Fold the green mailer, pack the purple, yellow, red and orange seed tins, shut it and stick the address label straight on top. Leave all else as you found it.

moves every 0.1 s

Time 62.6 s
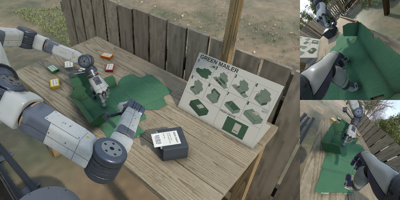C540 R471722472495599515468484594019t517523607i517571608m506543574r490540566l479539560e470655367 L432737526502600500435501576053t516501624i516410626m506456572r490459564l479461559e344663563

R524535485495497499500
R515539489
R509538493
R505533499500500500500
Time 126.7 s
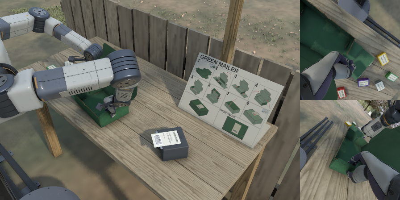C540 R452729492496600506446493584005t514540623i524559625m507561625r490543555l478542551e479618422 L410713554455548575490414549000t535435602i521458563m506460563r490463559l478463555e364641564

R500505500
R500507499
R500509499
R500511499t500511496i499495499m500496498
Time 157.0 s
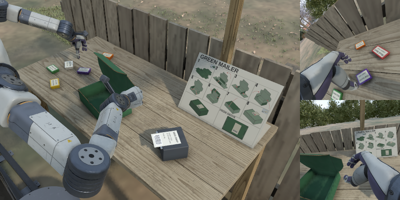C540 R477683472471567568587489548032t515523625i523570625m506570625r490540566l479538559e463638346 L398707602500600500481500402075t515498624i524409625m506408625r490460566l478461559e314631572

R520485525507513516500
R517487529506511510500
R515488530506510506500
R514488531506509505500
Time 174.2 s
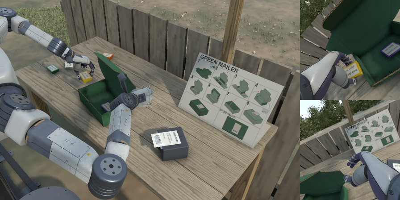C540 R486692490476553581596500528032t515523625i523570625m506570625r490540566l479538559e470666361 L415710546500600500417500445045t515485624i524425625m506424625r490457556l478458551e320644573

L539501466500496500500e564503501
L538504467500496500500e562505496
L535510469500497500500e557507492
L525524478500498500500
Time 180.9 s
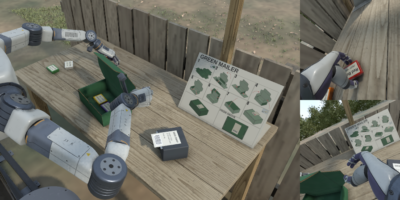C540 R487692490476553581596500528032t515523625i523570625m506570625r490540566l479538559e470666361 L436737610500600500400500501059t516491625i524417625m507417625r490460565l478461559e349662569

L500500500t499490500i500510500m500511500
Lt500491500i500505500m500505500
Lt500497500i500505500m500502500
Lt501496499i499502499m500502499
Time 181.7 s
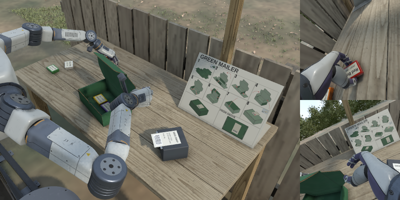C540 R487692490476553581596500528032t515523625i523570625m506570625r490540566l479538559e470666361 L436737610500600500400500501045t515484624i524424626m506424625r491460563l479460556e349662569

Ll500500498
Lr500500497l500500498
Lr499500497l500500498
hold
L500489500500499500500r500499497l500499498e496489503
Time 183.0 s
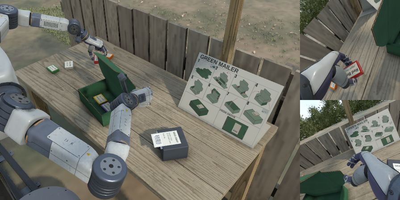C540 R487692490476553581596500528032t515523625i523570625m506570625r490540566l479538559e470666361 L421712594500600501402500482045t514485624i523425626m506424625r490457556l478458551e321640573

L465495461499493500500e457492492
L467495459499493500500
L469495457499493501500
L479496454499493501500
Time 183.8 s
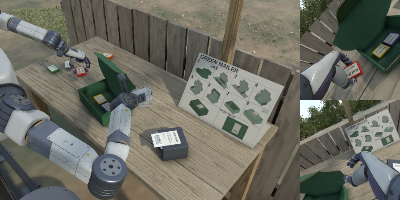C540 R486692490476553581596500528032t515523625i523570625m506570625r490540566l479538559e470666361 L406709556500600501407500462045t514485624i523425626m506424625r490457556l478458551e306640570

L522501451499493500500e550495511
L527500455500493500500
L533501459500493500500
L538501463499493500500
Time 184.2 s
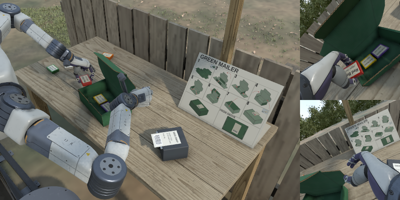C540 R486692490476553581596500528032t515523625i523570625m506570625r490540566l479538559e470666361 L417709536500600500412500453045t514485624i523425626m506424625r490457556l478458551e331639573

L540502466499494500500e568502492
L542502467500494500500e569501486
L543501469500493500500e564503482
L539506471500494500500e556509480
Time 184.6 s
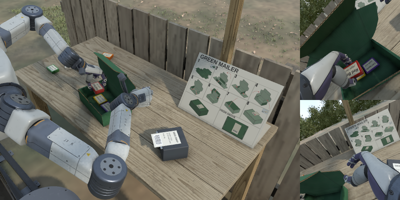C540 R487692490476553581596500528032t515523625i523570625m506570625r490540566l479538559e470666361 L435710522500600500417500444045t514485624i523425626m506424625r490457556l478458551e359640568

L533516475500495500500e546515479
L522528483500496500500e532519483
L511537492e517524489
L502538498e507521494
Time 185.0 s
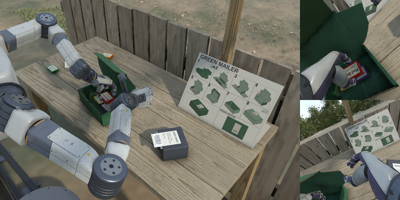C540 R487692489476553581596500528032t515523625i523570625m506570625r490540566l479538559e470666361 L445721514499600500420499440045t514485624i523425626m506424625r490457556l478458551e374648560

L499530501
L500518501
L500508500
hold
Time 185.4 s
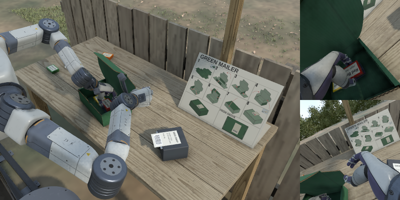C540 R487692490476553581596500528032t515523625i523570625m506570625r490540566l479538559e470666361 L445730514500600500420500440045t514485624i523425626m506424625r490457556l478458551e374653559

hold
hold
Lt501491499i500505499m500505499
Lt501500500i500501500m500501500
Lt500502500i500498500m500498500
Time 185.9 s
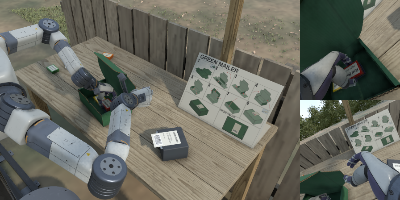C540 R487692490476553581596500528032t515523625i523570625m506570625r490540566l479538559e470666361 L445730514500600500420500440047t515486624i524425626m506424625r490457556l478458551e374653560

Lt500504500i500495500m500496500
Lt500507500i500490500m500490500r500501502l500501501
Lm500492500r500504504l501503503
Lt500503500i500495500m500495500r500501505l500501504
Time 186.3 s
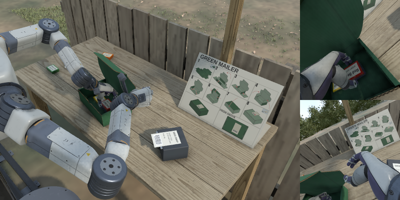C540 R487692490476553581596500528032t515523625i523570625m506570625r490540566l479538559e470666361 L445730514500600500420500440062t515493624i524415626m506415625r490459558l478460552e374653560

Lt500499500r500503505l500501503
Lr500500506l501501506
hold
hold
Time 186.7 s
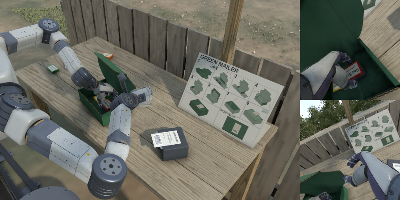C540 R487692490476553581596500528032t515523625i523570625m506570625r490540566l479538559e470666361 L445730514500600500420500440061t515491624i524415626m506415625r490460565l479461559e374653560

L500479500500498499500t500507500i500493500m500493500r500500502
L498459501501497499500
L490454507501496500500e489473509
L479463515501496500500e480474513
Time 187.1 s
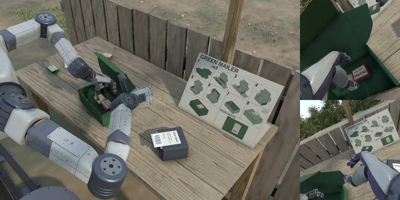C540 R487692489476553581596500528032t515523625i523570625m506570625r490540566l479538559e470665361 L442715516501600501423501436074t515498624i524408626m506408625r490460566l479461559e372646562

L469477525501495499500e465482519
L460490532500496500500e453492520
L457496535500496500500e447494519
L456498535501496500500
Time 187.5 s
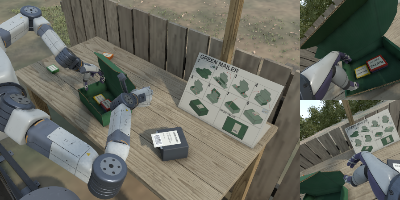C540 R486692490476553581596500528032t515523625i523570625m506570625r490540566l479538559e470666361 L426710530502600501427502431075t515498624i524408626m506408625r490460566l479461559e353641570

L459498535501496500500
L461498538501496500500
L467499542500496500500e441498502
L472499546500496500500e445495498
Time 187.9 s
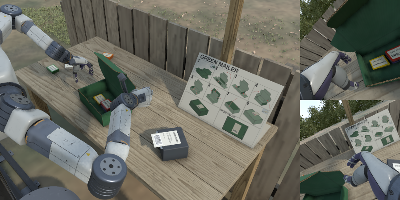C540 R486692490476553581596500528032t515523625i523570625m506570625r490540566l479538559e470666361 L410709547502600502432503427075t515498624i524408626m506408625r490460566l479461559e328641573

L476499549501496499500
L479500551501496499500
L486501552501496500500
L493502554501495500500
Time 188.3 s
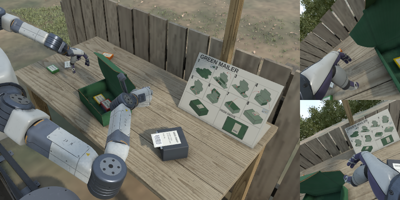C540 R486692490476553581596500528032t515523625i523570625m506570625r490540566l479538559e470666361 L403710569503600504436504423075t515498624i524408626m506408625r490460566l479461559e309641571

L502503554501495500500
L509504553501496499500e506497501
L514504552501496499500e515497504
L517503551501496499500e520498504
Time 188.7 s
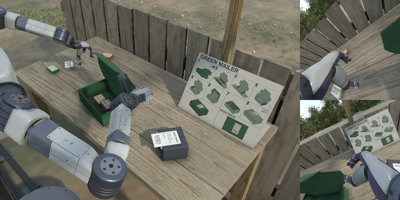C540 R487692490476553581596500528032t515523625i523570625m506570625r490540566l479538559e470665361 L407711592503600504441505419075t515498624i524408626m506408625r490460566l479461559e310640571

L519504552501496499500e524498505
L520504552501496499500
L519504551501496500500
L518505550501496500500
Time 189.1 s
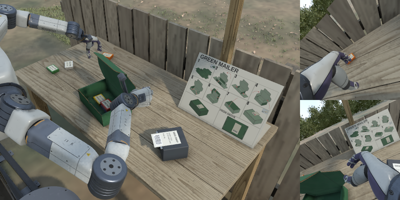C540 R487692490476553581596500528032t515523625i523570625m506570625r490540566l479538559e470666361 L415713614503600505446506416075t515498624i524408626m506408625r490460566l479461559e321640573

L519505551502496499500
L520505551502495499500
L519507550501496499500e543510498
L518511546501496499500e547513495
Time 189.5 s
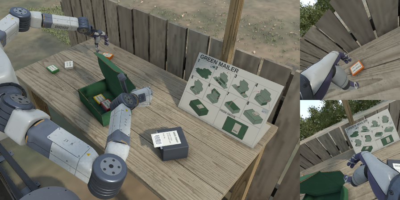C540 R487692490476553581596500528032t515523625i523570625m506570625r490540566l479538559e470666361 L424715636504600506451508413075t515498624i524408626m506408625r490460566l479461559e338644573

L514521537
L510530524501498500500
L505523512
L502510503
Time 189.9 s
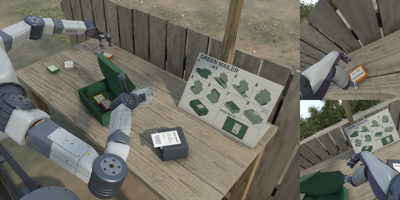C540 R487692490476553581596500528032t515523625i523570625m506570625r490540566l479538559e470666361 L427724645504600507453508412075t515498624i524408626m506408625r490460566l479461559e353653569

hold
hold
hold
hold
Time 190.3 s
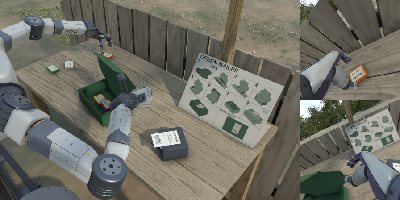C540 R487692490476553581596500528032t515523625i523570625m506570625r490540566l479538559e470666361 L427724645504600507453509412075t515498624i524408626m506408625r490460566l479461559e353653569

L500513499500495500500
L500524498500491500500
L500529498500493500500
L500526500
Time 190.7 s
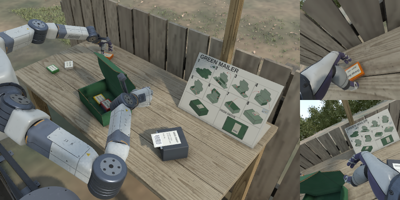C540 R487692490476553581596500528032t515523625i523570625m506570625r490540566l479538559e470666361 L427734644503600508461508408075t515498624i524408626m506408625r490460566l479461559e357657567

L500517500
hold
hold
hold
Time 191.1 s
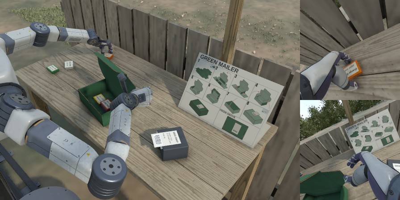C540 R486692490476553581596500528032t515523625i523570625m506570625r490540566l479538559e470666361 L427737644504600508461509408075t515498624i524408626m506408625r490460566l479461559e359660566

Lt500494500i500505500m500506500
Lt500488500i500511500m500512500
Lt500488500m500512500
Lt500489500i500510500m500512500
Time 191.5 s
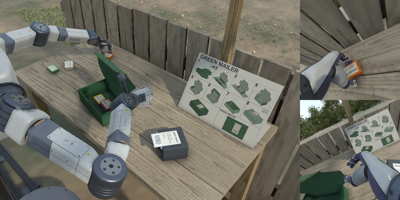C540 R487692490476553581596500528032t515523625i523570625m506570625r490540566l479538559e470666361 L427737644504600508461509408054t515487624i524418626m506419626r490460566l479461559e359660566

Lt500490500i500511500m500505500
Li500505500m500505500
Lt500502500i500501500m500501500
Lt501495499i500503499m500504499r500500499
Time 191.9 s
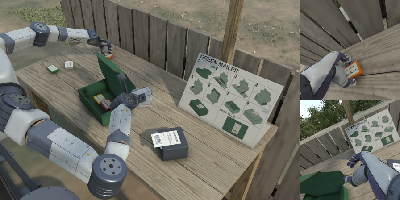C540 R487692490476553581596500528032t515523625i523570625m506570625r490540566l479538559e470666361 L427737644504600508461509408048t514486625i524423626m506423626r490460566l479461559e359660566

Lt502488498i499507499m500507498r500500497l500499498
Lt502482497i499508498m500509497l501500497
Lr500500497
Lt501482497i499510499m499510498r500500497l501500497
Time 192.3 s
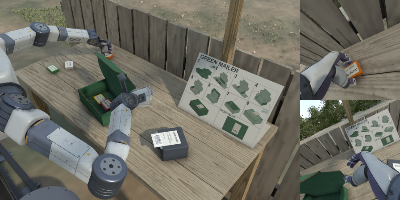C540 R487692490476553581596500528032t515523625i523570625m506570625r490540566l479538559e470666361 L427737644504600508461509408045t515484624i523424625m507424625r490460563l480461556e359660566

Lr500500497
Lr500500497l500500498
Lm500509498r500500497l500500498
L500497499
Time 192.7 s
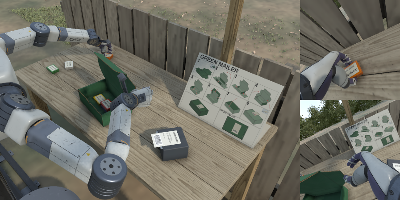C540 R487692490476553581596500528032t515523625i523570625m506570625r490540566l479538559e470666361 L427737644504600508461509408044t515484624i523424626m506425625r490460559l479461554e359660566

L499480496500502500500r500499497l500499498
L497461491500504500500e471466514
L492454482500505500500
L488459472500506500500
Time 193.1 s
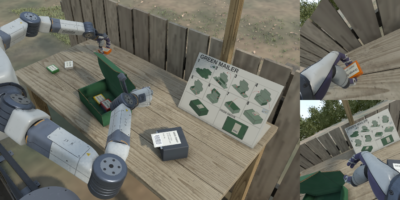C540 R487692490476553581596500528032t515523625i523570625m506570625r490540566l479538559e470666361 L425722639504600508456509411044t515484624i523424626m506425625r490459557l479460552e348649571

L485471462499506500500t500482497r499499499l500499499
L483483455499506500500
L481490451499506500500e457487501
L481493450499506500500i500509498r500498499l500499499e461491499
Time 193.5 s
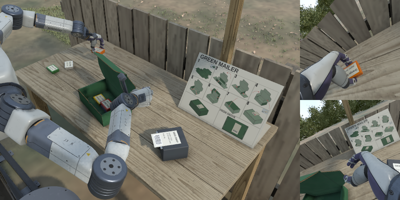C540 R487692490476553581596500528032t515523625i523570625m506570625r490540566l479538559e470666361 L417714620505600508448509415044t514484624i523425626m506424625r490458557l478459551e329641573

L480495449499506501500e463494497
L481496449499505501500e466497496
L481496449500505500500e468498495
L481495449500505500500
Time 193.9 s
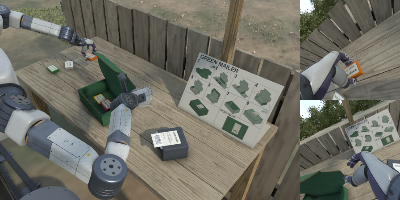C540 R487692490476553581596500528032t515523625i523570625m506570625r490540566l479538559e470666361 L409712598506600508442510419044t514484624i524425625m506424625r490457556l478458550e314639572

L480495449499506501500
L482495450499506501500
L486496449499506500500
L493497447499506500500
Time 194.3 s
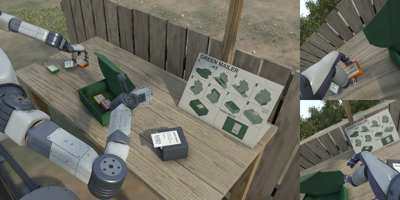C540 R486692490476553581596500528032t515523625i523570625m506570625r490540566l479538559e470666361 L402710576506600507435509424044t514484624i524425625m506424625r490457556l478458550e304641570

L503498447499506500500e509497503
L511499448500505501500
L517500449500505501500
L521501451499506501500
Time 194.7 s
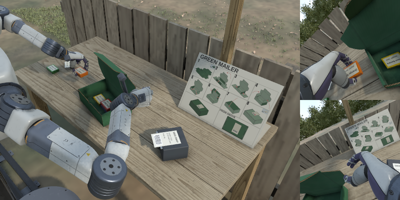C540 R487692490476553581596500528032t515523625i523570625m506570625r490540566l479538559e470666361 L407709554506600506429509430044t514484624i524425625m506424625r490457556l478458550e313640572

L526501453499506500500e550498507
L532500456500506500500
L539501464500505500500
L543504470499505500500t502482497
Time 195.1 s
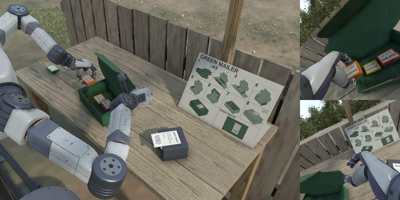C540 R486692490476553581596500528032t515523625i523570625m506570625r490540566l479538559e470666361 L419710538507600506424509435044t514484624i524425625m506424625r490457556l478458550e336640573

L541512476499505500500e551506492
L535522482500504500500e544511490
L521533490e527519493
L507539497500501499500e512524495
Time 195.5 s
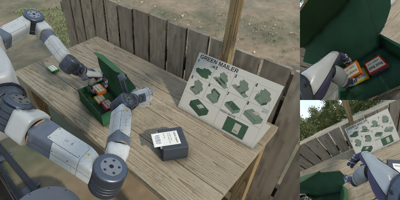C540 R487692489476553581596500528032t515523625i523570625m506570625r490540566l479538559e470666361 L433721530506600505421508439044t515484624i524425625m506425625r490457556l478458550e354645569

L500536500e504522497
L499526500e502516498
L499513500500500500500e501507499
L500504500
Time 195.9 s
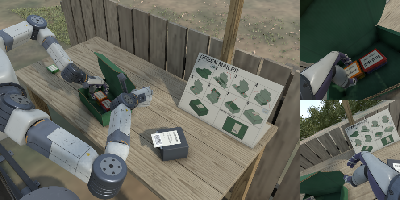C540 R487692490476553581596500528032t515523625i523570625m506570625r490540566l479538559e470666361 L433730530507600505421509440044t515484624i524425625m506425625r490457556l478458550e356652568

hold
hold
Lt502486498i499507499m500507498
Lt501495500i500502500m500502500
Lt500501500i500499500m500499500
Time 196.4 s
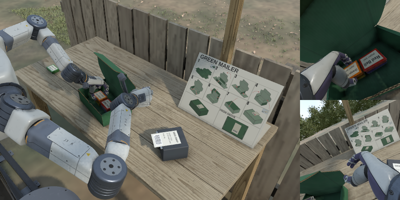C540 R487692490476553581596500528032t515523625i523570625m506570625r490540566l479538559e470666361 L433730530507600505421509440045t515484624i524424625m507424626r490457556l478458550e356652568

Lt499503500i500497500m500497500
Lt499505500i500495500m500495500
Lt500508500i500491500m500490500r500502504l500501503
Lt500505500i500493500m500493500r500501503
